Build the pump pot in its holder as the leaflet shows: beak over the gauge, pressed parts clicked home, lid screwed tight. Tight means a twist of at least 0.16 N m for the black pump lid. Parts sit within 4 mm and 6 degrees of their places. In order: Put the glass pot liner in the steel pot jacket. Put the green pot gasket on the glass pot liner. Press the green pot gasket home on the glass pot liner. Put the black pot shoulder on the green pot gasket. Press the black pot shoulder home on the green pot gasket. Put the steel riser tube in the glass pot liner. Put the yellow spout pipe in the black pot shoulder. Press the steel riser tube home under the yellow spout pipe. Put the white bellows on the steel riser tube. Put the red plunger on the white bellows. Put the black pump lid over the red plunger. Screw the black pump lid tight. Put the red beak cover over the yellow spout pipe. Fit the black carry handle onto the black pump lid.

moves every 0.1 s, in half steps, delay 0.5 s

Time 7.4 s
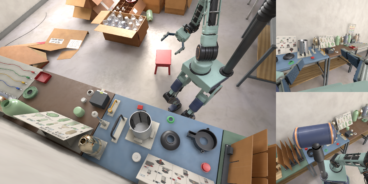C560 R533692456424511435436471571138e590601473

hold
R500496500
R500484500e500484500
R500468500e501468502
R500456500e499456498
R500448500e499452491
R500454500e500456496
R500458500e500460500
R500460500e500460500
R500462500e500462500
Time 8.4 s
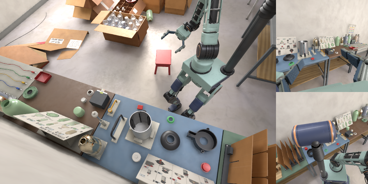C560 R533687456424511435436471571138e590598473

R500464500e499464503
R500464500e500464504
R500472500e500468512
R500488500e500484512
hold
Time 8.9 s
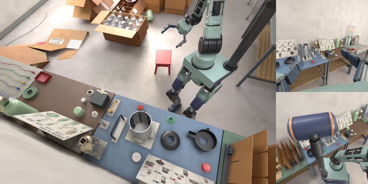C560 R533675456424511435435471571138e590585471

hold
hold
hold
hold
B500499502
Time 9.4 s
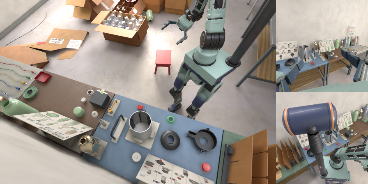C560 R533668456424511435436471571138e590577473

B501496505
B502492508
B504488512
B505485516
B505483519
B506480522
B507477525
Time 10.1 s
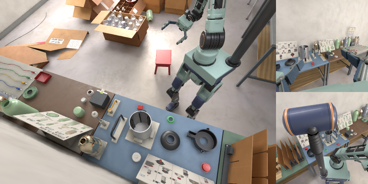C560 R533668456425511435435470570138e589577474

B508475528
B509472531
B509470533
B510468536
B511467537
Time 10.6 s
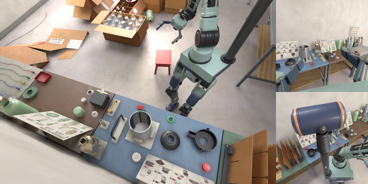C560 R524668457429511430431470566138e579577479

B511465539
B511463541
B512462542
B513462542
B513462543
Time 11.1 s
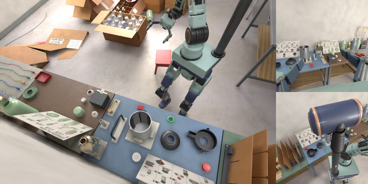C560 R507668459438511422423471557138e559577487

B512463542
B512462542
B512463542
B512464541
B511465539
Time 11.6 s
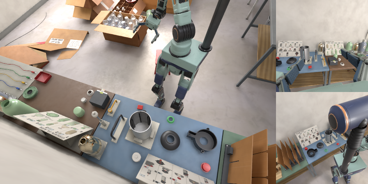C560 R485668457451511413415471544138e532577493

B511466537
B510468536
B510469534
B509471532
B508474529
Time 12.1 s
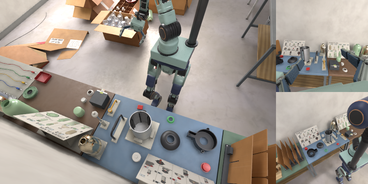C560 R463668452466511407409471530138e504577495

B507476527
B506480523
B505482520
B504485516
B504488513
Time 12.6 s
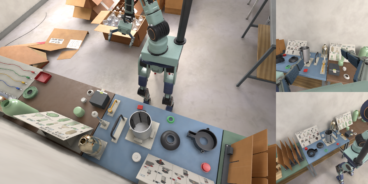C560 R445668445479511403406471517138e480577493

B503492509
B502495506
hold
hold
hold
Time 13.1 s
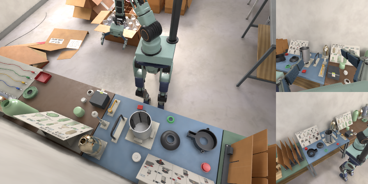C560 R435668440487511401405471509138e465577490

R496500486502500499500
R490502471504498500500
R484504449509496499500
R480506433512496497500
R473506414515496498500
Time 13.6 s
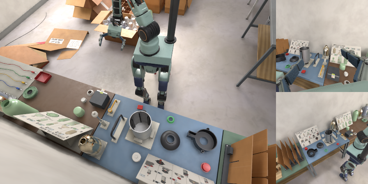C560 R433668438489511401405471507138e462577489

R470508404518496499494
R471510401520496498500
R470508400519496496482e505480444
R470508400517496497500e503484450
R469508398518496499478e502488448
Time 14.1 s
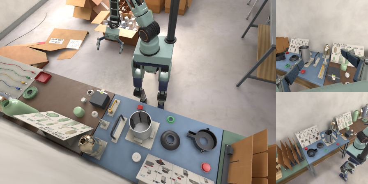C560 R430669428492517402404471503138e461574482

R469508398518496499500
R469508398520496498478
R469508398520496498500
R469506398518496499478
R469506398518496499500
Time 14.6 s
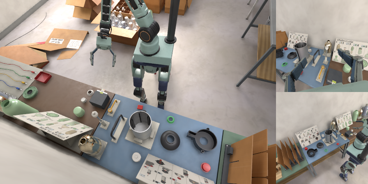C560 R422671401498534406404474493118e460569466

R468508401518496499481
R469508398518496499500
R469508398518496499500
R468508401520496498500e466526446
R468508401520496498500
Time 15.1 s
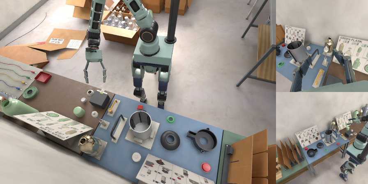C560 R414674372505550413404479483085e458568453

R467508399518496499500
R469510398518494499500
R470512400518496499500
R470514400518496499500
R471516399518496499500
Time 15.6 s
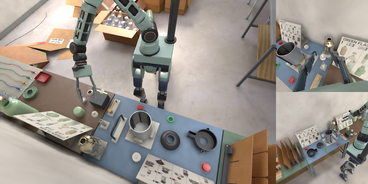C560 R406676348510563423405484475066e449573439

R473520402516496500500
R478524414514496501500
R484530428513496499500
R491530452509498499500
R496526472504500500500
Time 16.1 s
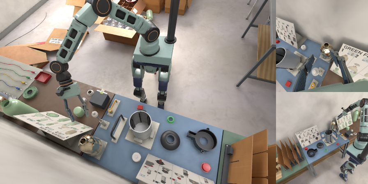C560 R397679317517576437406493466066e442586415

R497512490501500502500
R499504498
R500500500
hold
R501500502
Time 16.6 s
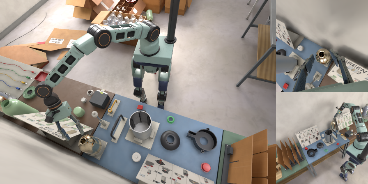C560 R392686296521584449408500462066e438610393

R508504507
R515512510
R515532503
R514550492
R512556484
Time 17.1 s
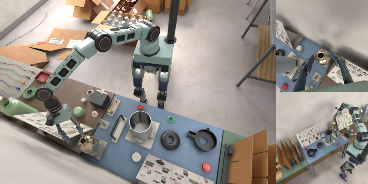C560 R391687295521584450408500462066e437613391

R508550486
R505540488
R502526492
R501512495
hold
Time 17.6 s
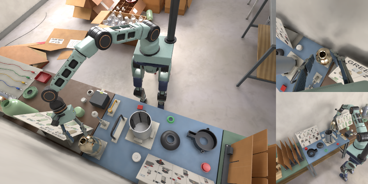C560 R395694295521584450408500462066e438611392

R500500500
R500500500500500500463
hold
hold
hold
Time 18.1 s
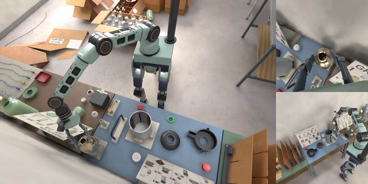C560 R396703292521584450408500462066e438617389

hold
hold
hold
hold
R500486500
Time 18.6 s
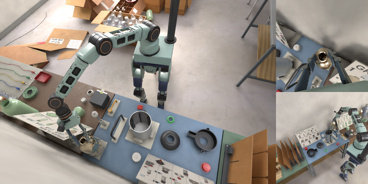C560 R396703292521584450408500462043e438617389

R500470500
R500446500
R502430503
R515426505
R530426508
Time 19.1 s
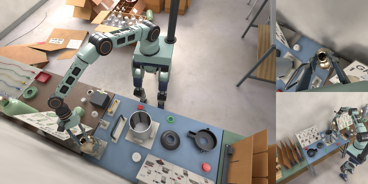C560 R396703292521584450408500462040e438617389

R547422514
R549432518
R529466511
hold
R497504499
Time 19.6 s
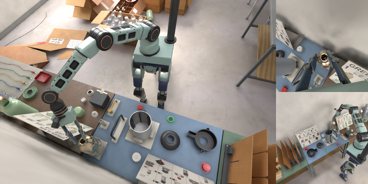C560 R397689293521584449408500462037e440609391

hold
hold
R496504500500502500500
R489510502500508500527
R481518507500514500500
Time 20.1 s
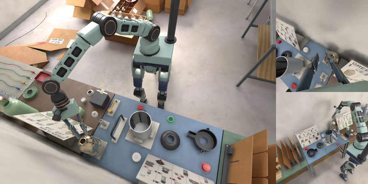C560 R406676295520584450408499462029e447596395

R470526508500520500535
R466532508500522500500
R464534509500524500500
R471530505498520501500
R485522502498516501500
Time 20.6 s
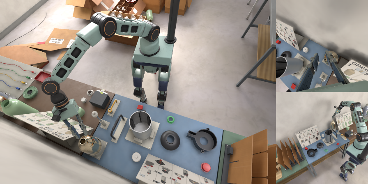C560 R405677296519584449407500464031e447596395

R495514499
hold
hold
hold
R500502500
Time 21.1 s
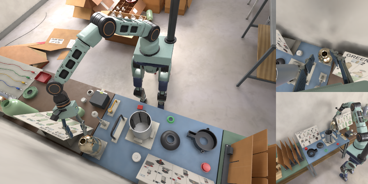C560 R396685298509584446401500483066e446596396

R501512497
R500524493
R501538486
R501550481
R503552482
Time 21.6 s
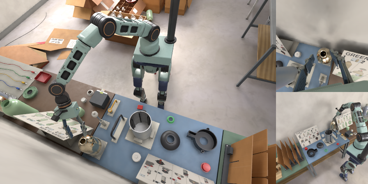C560 R396687298507584446401500486066e446596395

R503544485
R503530489
R503522494
R500510496
hold
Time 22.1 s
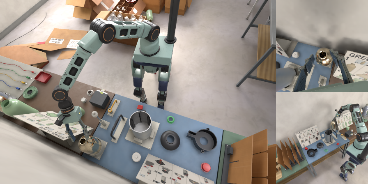C560 R396696294507584446401500486066e445601392

hold
R500500500500502500463
hold
hold
hold
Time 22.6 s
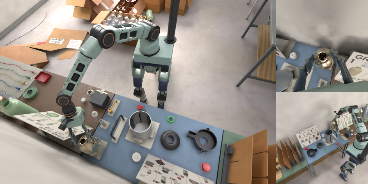C560 R396703292507584446401500486066e443606390

hold
hold
hold
hold
hold
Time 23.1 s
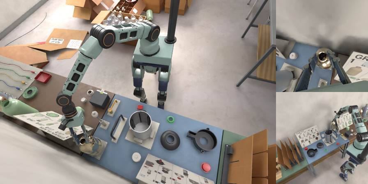C560 R396703292507584446401500487040e443606390

hold
R500486500
R500470500
R500446500
R503428501
R515416505500498500500
R532414511500496500500
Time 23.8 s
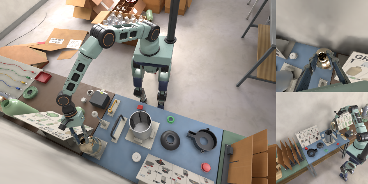C560 R396703292507584446401500487039e443606390

R551416517500494500500
R563420521500490500500
R570422524500488500500
R575426526502488499500
R580426526502488499500
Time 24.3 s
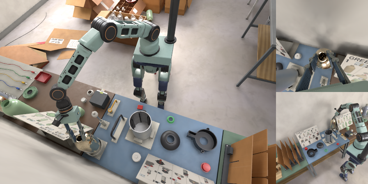C560 R398686293507584446401500486039e447599392

R580428526500488500500
R578430527500488500500
R581430527502488499500
R579434528502488499500
R580438526500488500500
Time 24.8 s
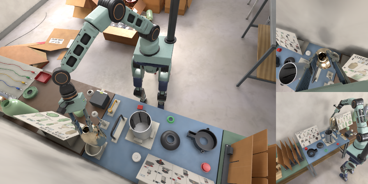C560 R417665299512584447403499477039e459582401

R570448524500490500500
R558462520502492499500
R540484514501494497500
R525500507
R511504503
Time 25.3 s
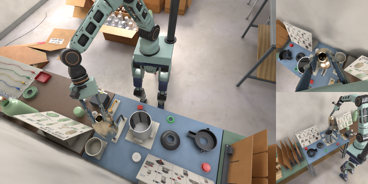C560 R439647306517584449406499467039e473569412

hold
hold
hold
R512498505
R528498512
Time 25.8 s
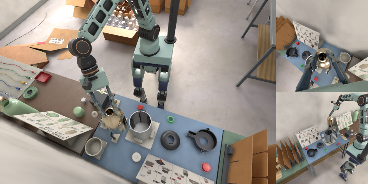C560 R451641310520584450407499462039e480565419

R553496520
R571498526
R585498531
R591502533
R580512530
R559524521
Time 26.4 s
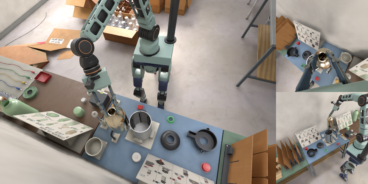C560 R454641311520584450408500462039e482564421

R532540511
R512554505500498500500
R501570502
R500582500
R500586500
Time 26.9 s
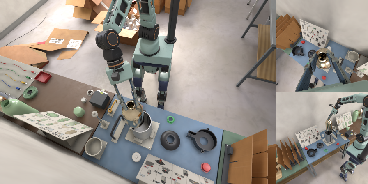C560 R476643319519584450407499462039e492559433

R498586501
R498586501e467516459
R500586500
R499580503
R499576503
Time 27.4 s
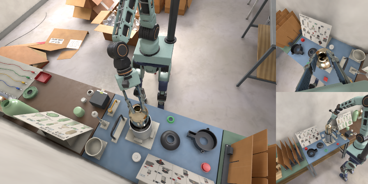C560 R480659321520584450408499461039e491560430

R498556501
R501536502
R501516502
hold
hold
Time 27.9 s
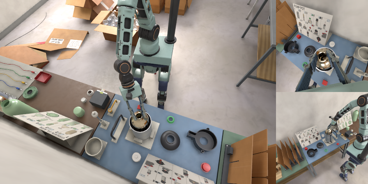C560 R480683321520584450408499461039e482565418

hold
R499508503
R499520503498500501500
R499526503
R499526503499500498500
